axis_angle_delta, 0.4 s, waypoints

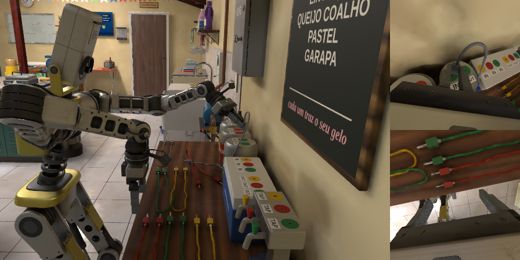R 344 -291 102, 0 0 -100, 0 -100 0, 110. L 697 52 244, 69 -43 -58, -53 -85 0, 17. Base. Camera 489 -1087 553, 2 96 -28, 100 -1 2

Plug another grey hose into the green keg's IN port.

right position: 0.0 0.0 0.0
left position: 0.0 0.0 -1.5; rotation: 0.46 0.89 -0.02 0.4; gripper: 0.0
base: 0.0 0.0 0.0
